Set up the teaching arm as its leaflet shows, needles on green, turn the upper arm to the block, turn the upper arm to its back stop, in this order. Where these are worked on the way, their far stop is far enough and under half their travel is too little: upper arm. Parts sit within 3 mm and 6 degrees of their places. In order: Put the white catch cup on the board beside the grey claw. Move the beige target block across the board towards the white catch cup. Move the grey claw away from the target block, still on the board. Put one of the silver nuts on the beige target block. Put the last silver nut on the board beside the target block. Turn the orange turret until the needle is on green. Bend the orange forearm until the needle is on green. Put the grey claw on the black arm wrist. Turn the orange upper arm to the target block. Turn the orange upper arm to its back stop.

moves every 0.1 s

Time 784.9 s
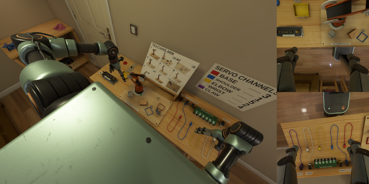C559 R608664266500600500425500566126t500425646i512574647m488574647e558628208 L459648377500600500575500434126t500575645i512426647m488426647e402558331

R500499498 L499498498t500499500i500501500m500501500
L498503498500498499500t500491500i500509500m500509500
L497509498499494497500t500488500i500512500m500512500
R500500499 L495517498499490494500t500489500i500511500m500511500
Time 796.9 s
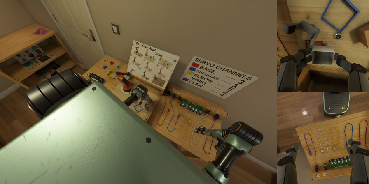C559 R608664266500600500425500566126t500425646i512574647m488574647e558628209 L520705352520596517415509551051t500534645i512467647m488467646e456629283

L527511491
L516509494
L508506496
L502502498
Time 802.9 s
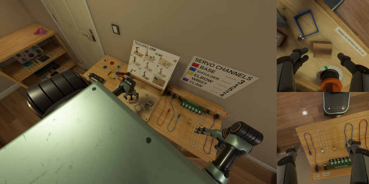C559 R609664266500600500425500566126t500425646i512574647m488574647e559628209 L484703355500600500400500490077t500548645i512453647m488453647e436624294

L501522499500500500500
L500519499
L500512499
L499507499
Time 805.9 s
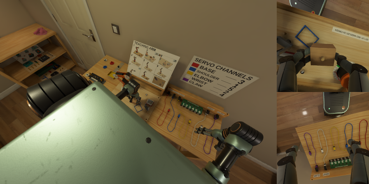C559 R609664266500600500425500566126t500425646i512574647m488574647e558628208 L490699348495600501406495535054t500535645i512464646m488464646e441626288

L512496485499518503500
L512497486499518503500
L512499486499519502500
L512501486499518502500
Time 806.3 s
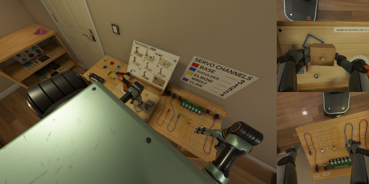C559 R609664266500600500425500566126t500425646i512574647m488574647e558628209 L495699343492600501420493559054t500535645i512464646m488464646e447628283

L511504485499518502500
L511506487499518502500
L509508489499518503500
L508510491499517502500
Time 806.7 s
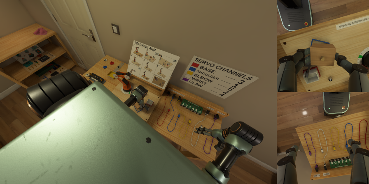C559 R609664266500600500425500566126t500425646i512574647m488574647e558628209 L499701338489599502436492576054t500535645i512464646m488464646e454629278

L505511493499514502500
L502509496499511502500
L501506498499508501500
L500503499
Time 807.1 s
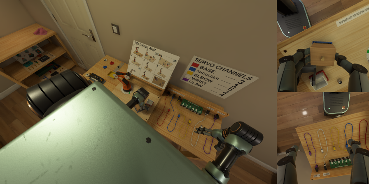C559 R608664266500600500425500566126t500425646i512574647m488574647e558628209 L500706336487599502451492587054t500535645i512464646m488464646e457629277

L500501499500502500500
hold
L499499499
hold
hold
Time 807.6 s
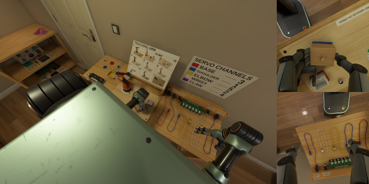C559 R608664266500600500425500566126t500425646i512574647m488574647e558628209 L500706336487599502452492587054t500535645i512464646m488464646e457629276

L499501500
L499504500
L499505500
L500504499500501499500
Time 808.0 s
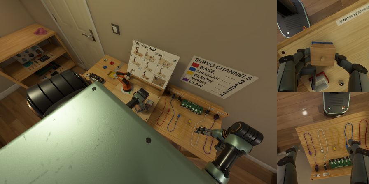C559 R609664266500600500425500566126t500425646i512574647m488574647e558628209 L500708337487599502452492587054t500535645i512464646m488464646e457629277

L500503499
L500502499500500500500
L502500499
L503500498
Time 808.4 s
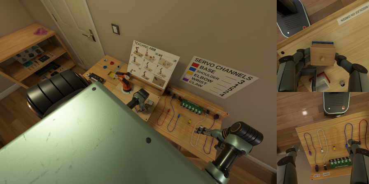C559 R609664266500600500425500566126t500425646i512574647m488574647e558628209 L501709336488599502452492588054t500536645i512464646m488464646e458629277

L501500498500500498500
L498501499499500495500
L497502499498500492500
L497503500498500491500
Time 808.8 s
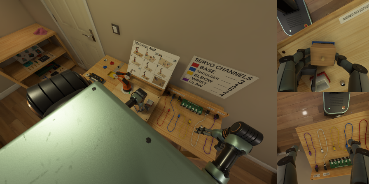C559 R609664266500600500425500566126t500425646i512574647m488574647e558628209 L501710336495600501452497588054t500536645i512464646m488464646e455629278

L497504500499500493500
L497504499
L498503499500500499500
hold
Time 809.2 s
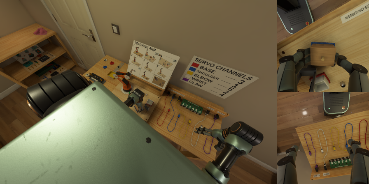C559 R609664266500600500425500566126t500425646i512574647m488574647e558628209 L500711337500600500452500588054t500536645i512464646m488464646e451629278

hold
L499500500
hold
Lt500488498i500510499m500510499
L499498499t500498500i500502500m500502500
L499497499t500501500i500499500m500499500
L499497500t500502500i500498500m500498500
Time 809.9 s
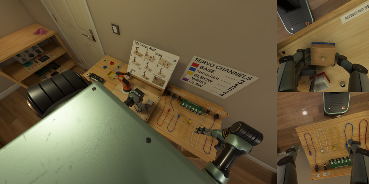C559 R609664266500600500425500566126t500425646i512574647m488574647e558628209 L500711336500600500452500588057t500537645i512463647m488463647e451629278

L499495500t500503500i500496500m500496500
L500491499t500506500i500494500m500494500
L500487499t500507500i500494500m500494500
L501482499t500505500
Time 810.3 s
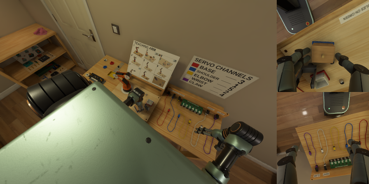C559 R609664266500600500425500566126t500425646i512574647m488574647e558628209 L500709337500600500452500588065t500541645i512459647m488459647e450629278

L506477499500499500500i500498500m500498500
L515474498500498500500
L526473497500496500500
L533477496500495500500
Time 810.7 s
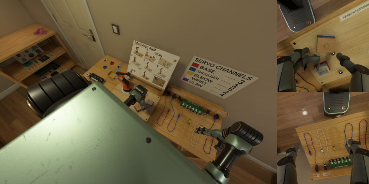C559 R609664266500600500425500566126t500425646i512574647m488574647e559628209 L506698336500600500449500586072t500545645i512456647m488456647e454629276

L535483496500495500500
L530493496500496500500
L520502497500497500500
L510506499
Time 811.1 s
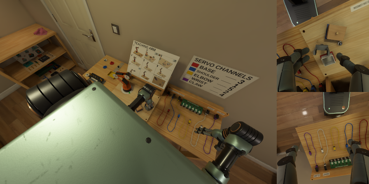C559 R608664266500600500425500566126t500425646i512574647m488574647e558628209 L518694335500600500444500583072t500545645i512456647m488456647e465629275

L503505499
L500502500
hold
hold
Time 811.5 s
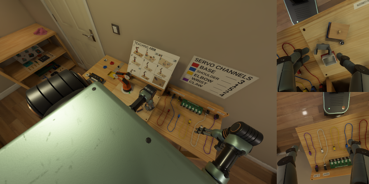C559 R608664266500600500425500566126t500425646i512574647m488574647e558628209 L520696335500600500444500583072t500545645i512456647m488456647e467629276

hold
L499506499500499500500
L499513499
L499520500500499500500
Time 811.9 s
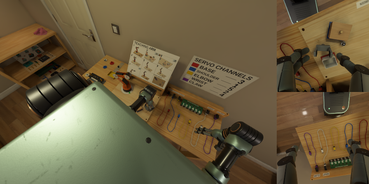C559 R608664266500600500425500566126t500425646i512574647m488574647e558628209 L519699335500600500443500582072t500545645i512456647m488456647e467629276

L499524500
L499525499
L500523499
L500517499
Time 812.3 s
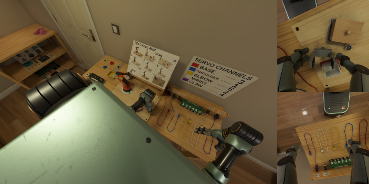C559 R608664266500600500425500566126t500425646i512574647m488574647e558628209 L519710335500600500443500582072t500545645i512456647m488456647e468629278

L499511499
L499506499
hold
hold
